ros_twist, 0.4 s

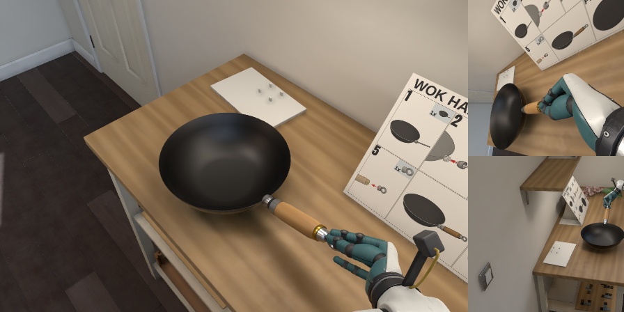R 530 -255 145, 44 84 -31, 68 -54 -49, 0, tips 8 36 125, 20 37 120, 3 54 125, -13 63 124, -28 49 109. Base. Camera 148 -221 732, 63 25 -74, 34 -94 -3

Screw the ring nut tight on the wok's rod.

twist: {linear: {x: 0.003, y: -0.004, z: 0.005}, angular: {x: 0.00, y: 0.00, z: 0.00}}
gripper: {position: 0.040}
thumb: {thumb_x: 0.008, thumb_y: -0.054, thumb_z: 0.000}
index: {index_x: 0.007, index_y: 0.087, index_z: 0.012}
middle: {middle_x: 0.000, middle_y: 0.058, middle_z: -0.001}
ring: {ring_x: 0.003, ring_y: 0.042, ring_z: -0.005}
little: {little_x: -0.001, little_y: 0.066, little_z: 0.000}
cmd_vel: {linear: {x: 0.000, y: 0.000}, angular: {z: 0.000}}
